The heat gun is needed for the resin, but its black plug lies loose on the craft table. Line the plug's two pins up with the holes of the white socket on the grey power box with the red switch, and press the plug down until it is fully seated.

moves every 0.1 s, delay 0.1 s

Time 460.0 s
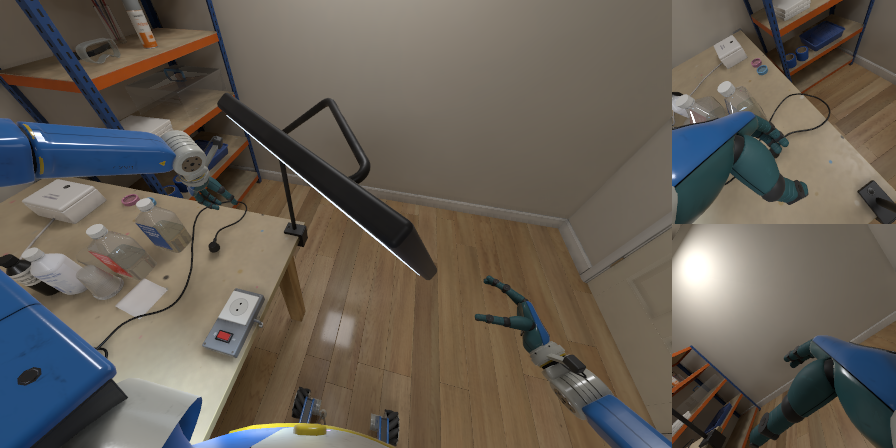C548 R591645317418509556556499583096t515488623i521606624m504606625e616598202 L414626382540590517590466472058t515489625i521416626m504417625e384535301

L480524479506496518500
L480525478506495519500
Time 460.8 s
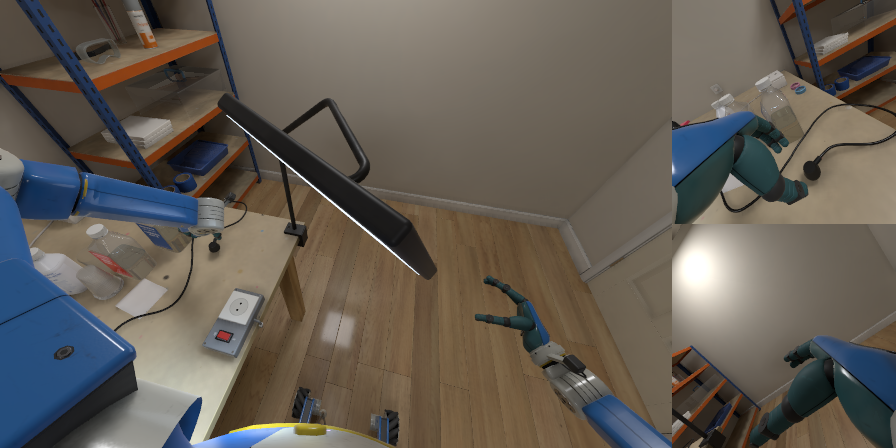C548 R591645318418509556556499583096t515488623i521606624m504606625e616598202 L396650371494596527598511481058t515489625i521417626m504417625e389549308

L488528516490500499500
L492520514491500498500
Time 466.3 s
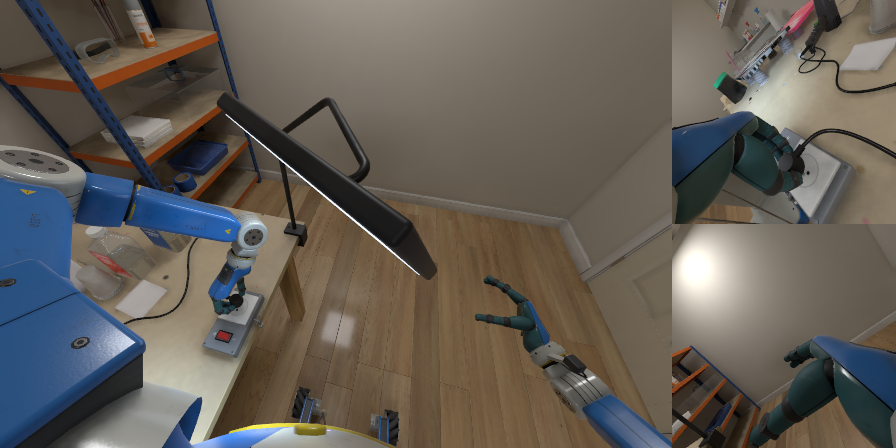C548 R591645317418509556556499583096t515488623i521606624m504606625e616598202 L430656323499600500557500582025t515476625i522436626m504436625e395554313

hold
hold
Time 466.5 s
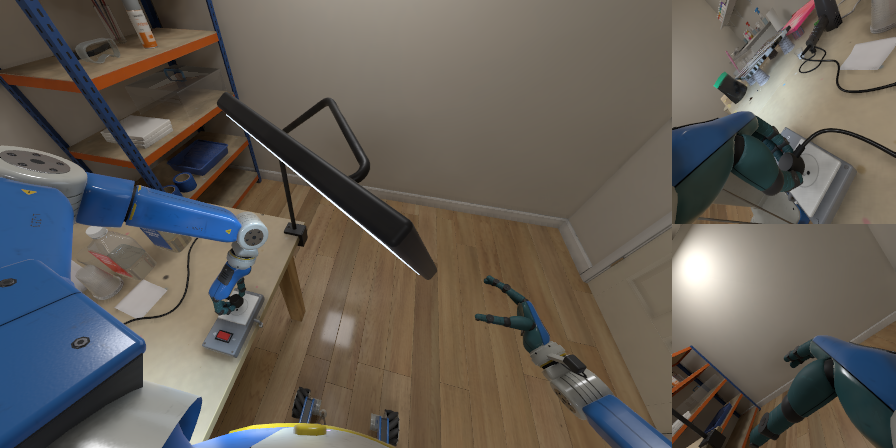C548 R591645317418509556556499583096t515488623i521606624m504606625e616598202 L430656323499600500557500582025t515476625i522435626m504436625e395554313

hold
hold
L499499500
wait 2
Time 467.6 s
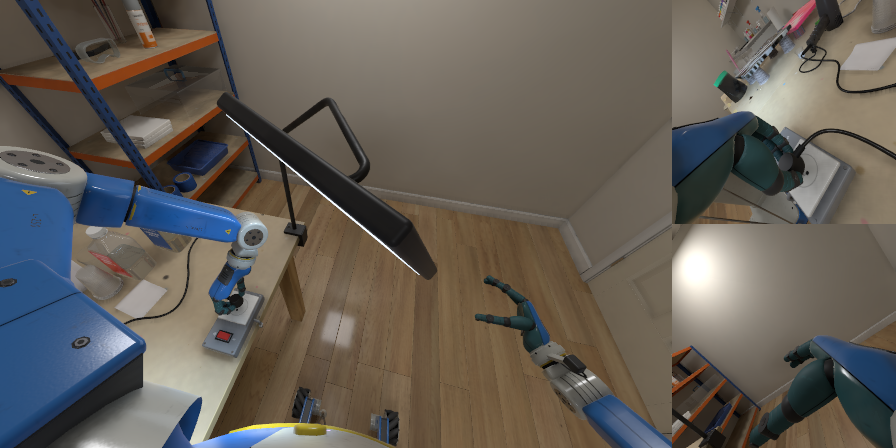C548 R591645317418509556556499583096t515488623i521606624m504606625e616598202 L429657323498600502555499584025t515476625i522435626m504436625e395554313

L499502498
L499502499
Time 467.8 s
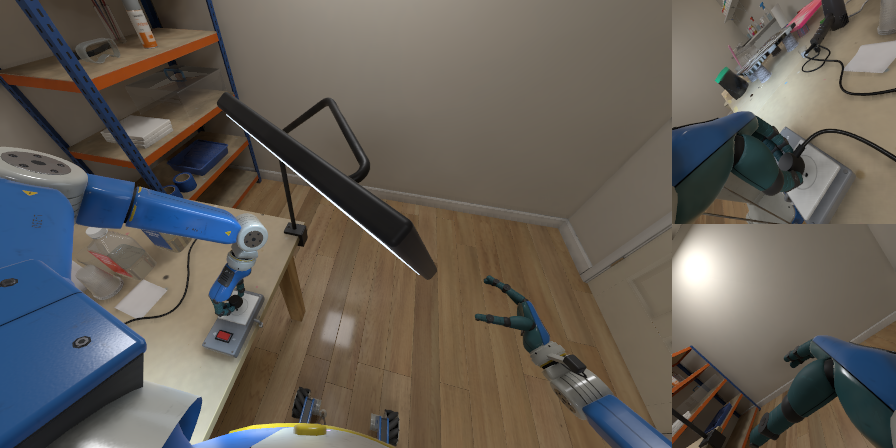C548 R591645317418509556556499583096t515488623i521606624m504606625e616598202 L429657323497600503554499584025t515476625i522435626m504436625e395555313

L499502499
L499503499
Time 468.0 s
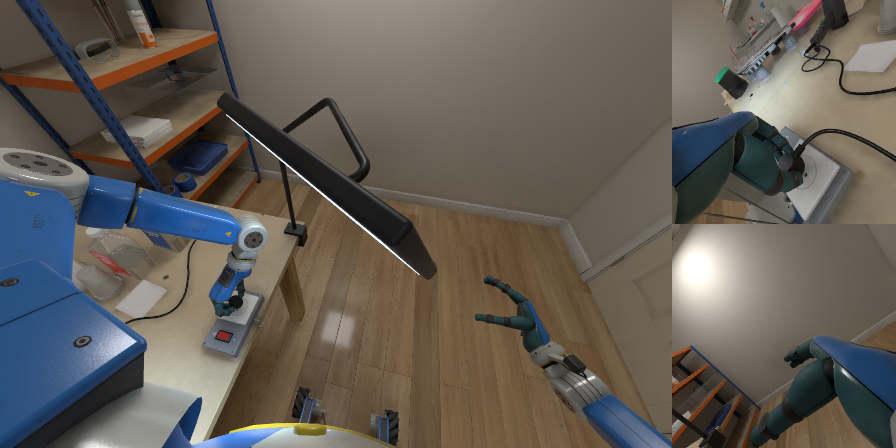C548 R591645317418509556556499583096t515488623i521606624m504606625e616598202 L429658323497600503554500584025t515476625i522435626m504436625e395555313

L500504499
L500504499
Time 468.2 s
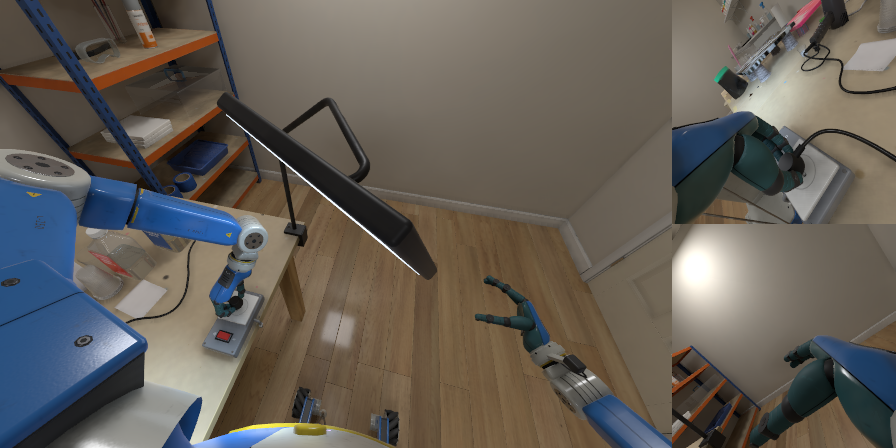C548 R591645317418509556556499583096t515488623i521606624m504606625e616598202 L429659323497600503554500584025t515476625i522435626m504436625e395556313

L500504499
hold
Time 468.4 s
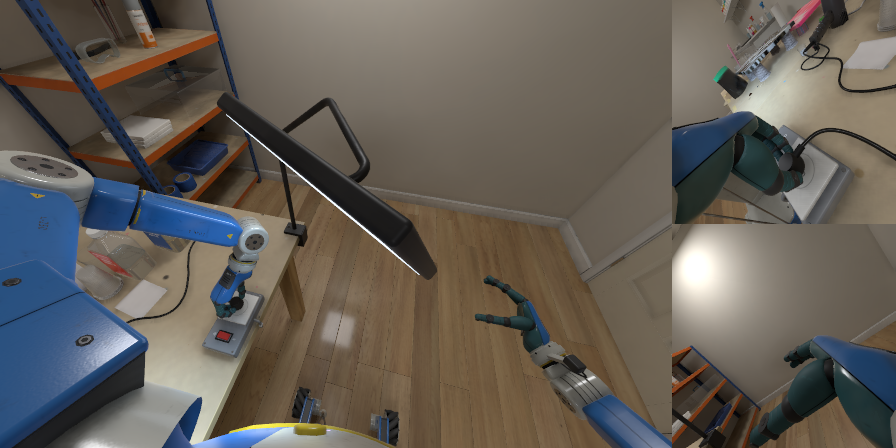C548 R591645317418509556556499583096t515488623i521606624m504606625e616598202 L429660323497600503554500584025t515476625i522435625m504436625e395556314

hold
hold
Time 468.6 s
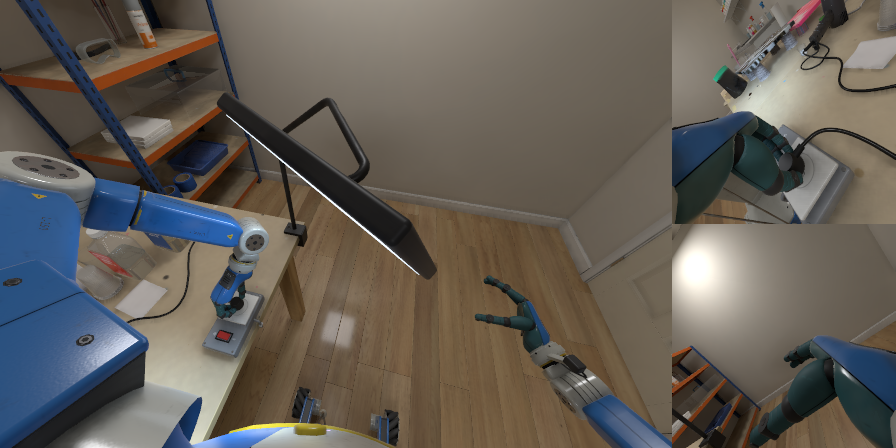C548 R591645318418509556556499583096t515488623i521606624m504606625e616598202 L429660323497600503554499584025t515476625i522435625m504436625e395556314

L499503500t505473491i498517494m500507497
L499506500t506465486i498523491m500510496
L499509499499500498500t506464486m501511496
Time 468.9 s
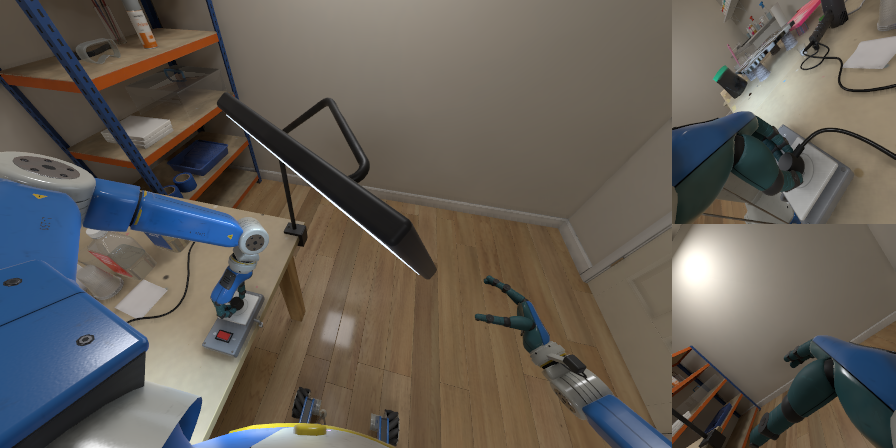C548 R591645318418509556556499583096t515488623i521606624m504606625e616598202 L429660323497600503554499584025t516475624i521435625m504436625e396557314

L499511499
L499511499498499497500
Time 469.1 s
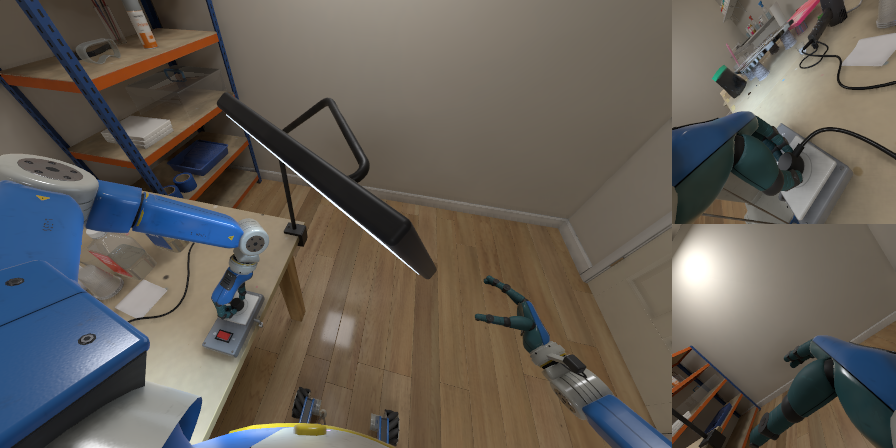C548 R591645318418509556556499583096t515488623i521606624m504606625e616598202 L429662323498600502554500584024t516475624i522435625m504435625e396558314

L499513499
L499515499t503466487
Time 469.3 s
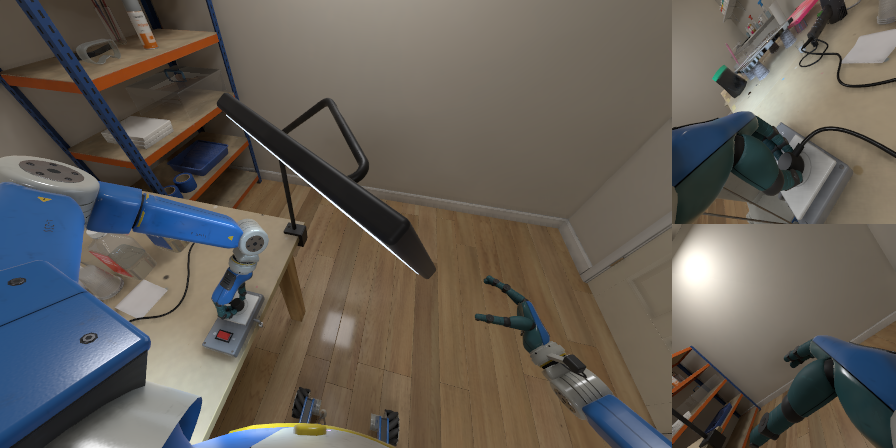C548 R591645318418509556556499583096t515488623i521606624m504606625e616598203 L429663324499600501553499585024t516475624i522435625m505435625e395558314

L499515499499500499500
L499513499
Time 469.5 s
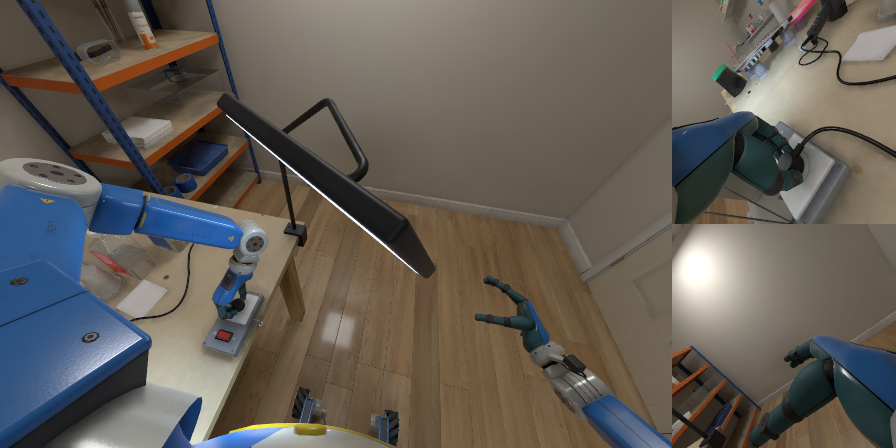C548 R591645318418509556556499583096t515488623i521606624m504606625e616598203 L429664324499600501553500585025t516475624i522436625m505435625e396559315

hold
L499508499
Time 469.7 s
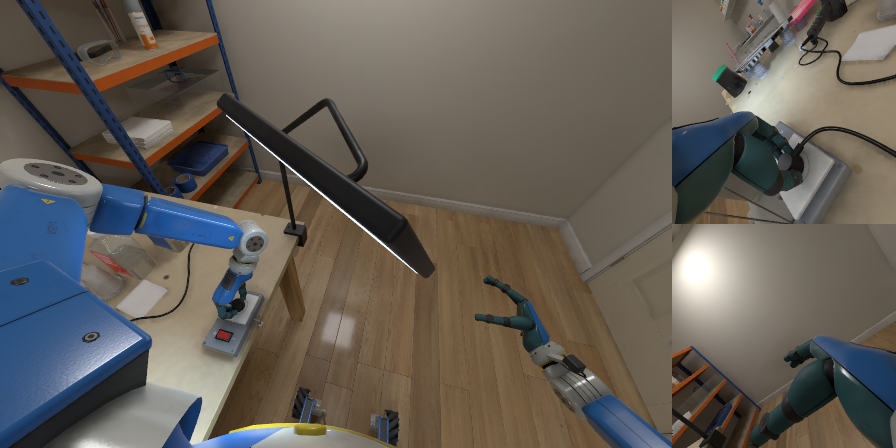C548 R591645318417509556556499583096t515488623i521606624m504606625e616598204 L428664324499600501553500585025t516475624i522436625m505435625e395559315

L499502499
L499499499
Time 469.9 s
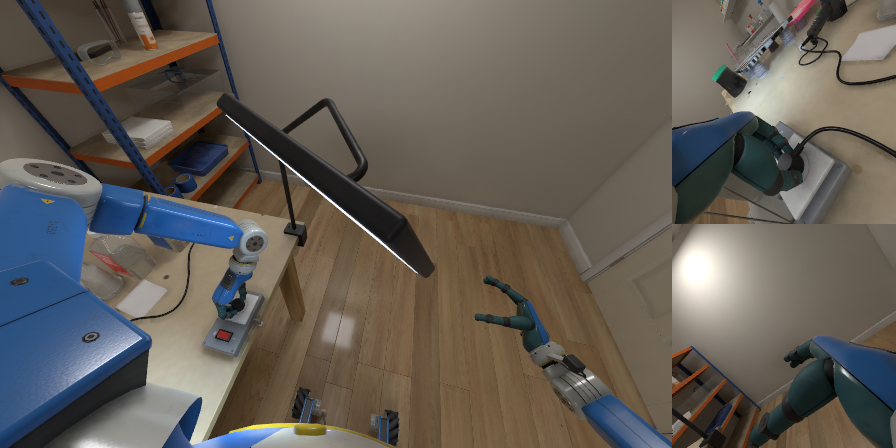C548 R591645318417509556556499583096t515488623i521606624m504606625e616598203 L428663324500600500553500585025t516475624i522436625m505435625e395559314

L499496499
L500496498
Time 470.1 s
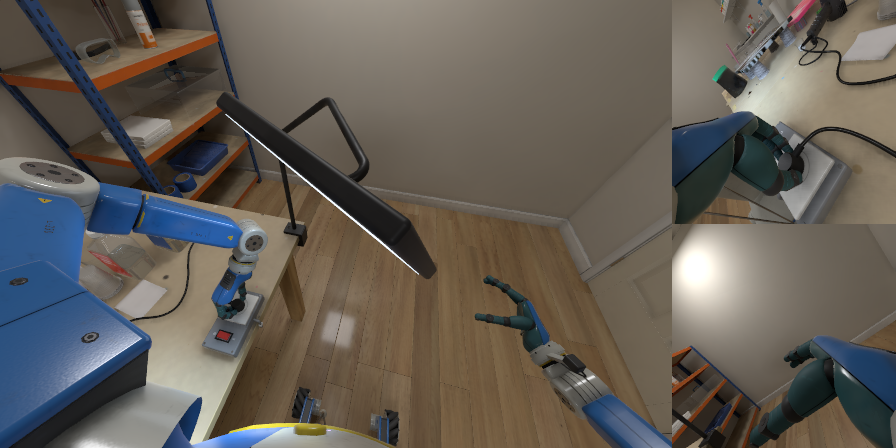C548 R591645318418509556556499583096t515488623i521606624m504606625e616598202 L429663323500600500553500585024t515475624i522436625m505435625e396558313

L500496498
hold
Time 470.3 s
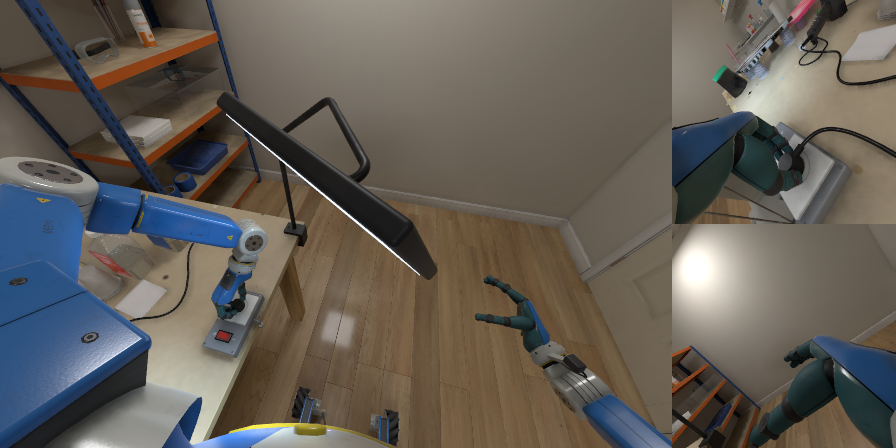C548 R591644317418509556556499583096t515488623i521606624m504606625e617598202 L429663323500600500553500585024t515475624i522436625m505436625e396558313

hold
Lt502482495i499512497m500506498
Lt500499500i500501500m500501500
Lt500502500i500498500m500498500
Lt500504500i500496500m500495500
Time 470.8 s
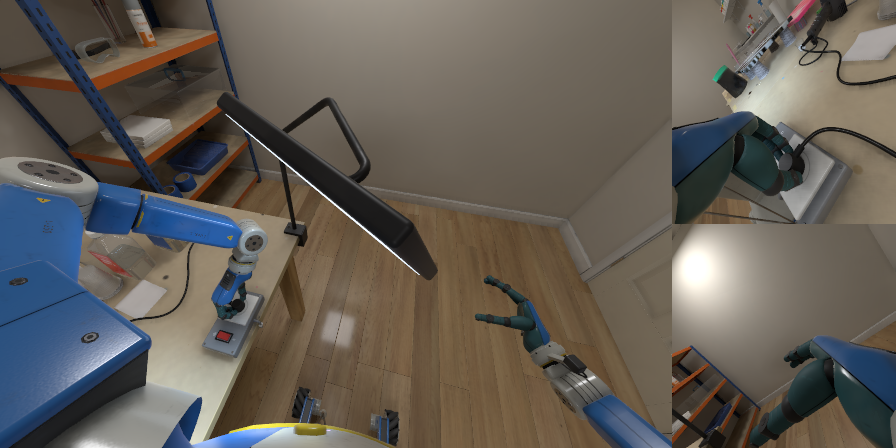C548 R591644317418509556556499583096t515488623i521606624m504606625e617598202 L429663323500600500553500585027t515477625i522435626m504435626e396558313

Lt500508499i500490499m500489499
Lt500520499i499478500m500479500
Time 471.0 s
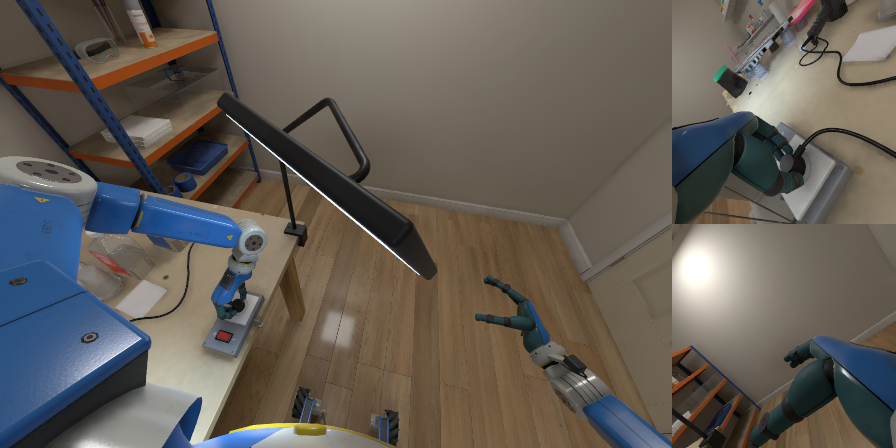C548 R591644317418509556556499583096t515488623i521606624m504606625e616598202 L429662323500600500553500585031t515479625i522433626m504432626e395558313

Lt500515500i499482500m500483500
Lt500509500i499489500
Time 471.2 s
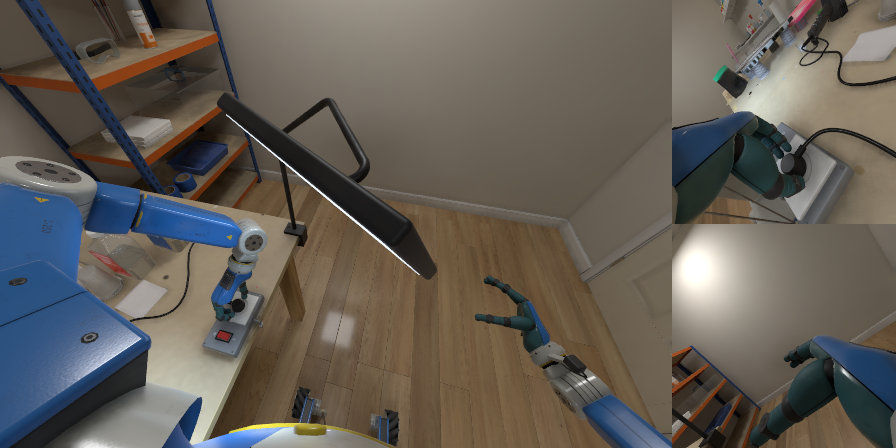C548 R591645317418509556556499583096t515488623i521606624m504606625e616598202 L429662323500600500553500585054t515489624i522420626m504420626e395558313

Lt500501500
Lt500499500
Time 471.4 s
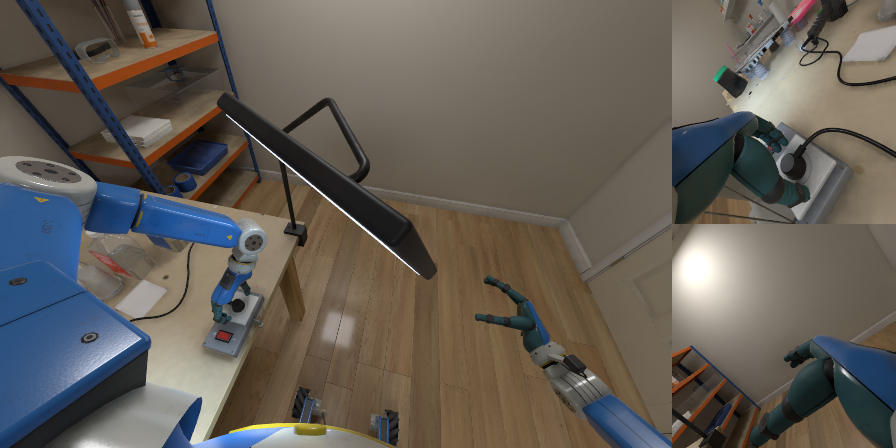C548 R591645317418509556556499583096t515488623i521606624m504606625e616598202 L429662323500600500553500585065t515494624i521414626m504414625e395558313

L499495499
L499487500
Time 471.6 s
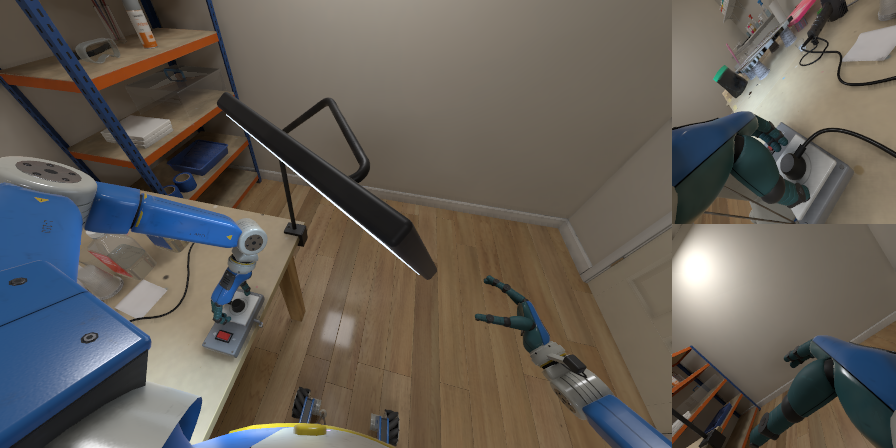C548 R591645317418509556556499583096t515488623i521606624m504606625e616598202 L429662323500600500553500585065t515493624i521414626m504414625e395558313

L500478499
L500471496501500500500
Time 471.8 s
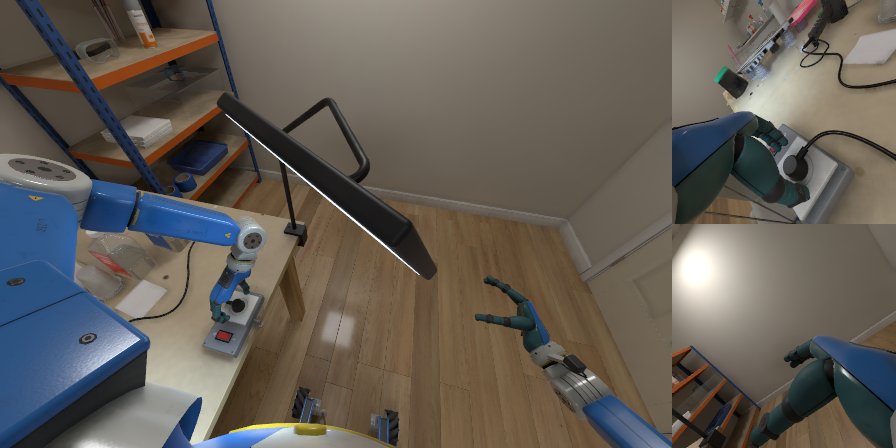C548 R591645317418509556556499583096t515488623i521606624m504606625e616598202 L429658323500600500553500585065t515493624i521414626m504414625e394555312

L501467489504500501500
L503464480508500502500e487473488
